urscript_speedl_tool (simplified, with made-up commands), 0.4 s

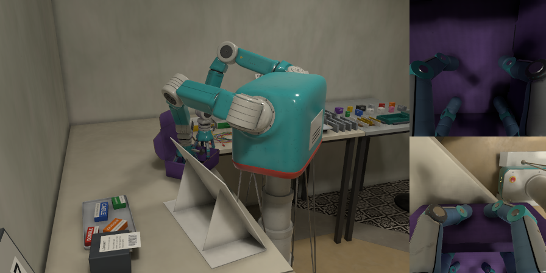R -7 679 1637, 0 100 0, 28 0 -96, 45, tips 0 -18 123, 19 0 123, 0 40 123, -42 0 123. L -94 703 1506, 0 100 1, 25 1 -97, 66, tips 0 40 123, 38 0 123, 0 -40 123, -39 0 123. Base. Camera 1538, 0 34 94, 100 1 0

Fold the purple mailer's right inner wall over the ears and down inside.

right: speedl(in_tool([0.000, 0.000, 0.000, 0.00, 0.00, 0.00]), a=5)
right: rq_move(255)
right: set_thumb([0.000, 0.053, -0.039])
right: set_index([-0.069, 0.000, -0.059])
right: set_middle([0.001, -0.071, -0.040])
right: set_ring([0.072, -0.001, -0.038])
left: speedl(in_tool([0.000, 0.000, 0.000, 0.00, 0.00, 0.00]), a=5)
left: rq_move(121)
left: set_thumb([0.000, 0.000, 0.000])
left: set_index([0.003, 0.000, 0.000])
left: set_middle([0.000, 0.000, 0.000])
left: set_ring([-0.003, 0.000, 0.000])
set_base([0.000, 0.000, 0.000])
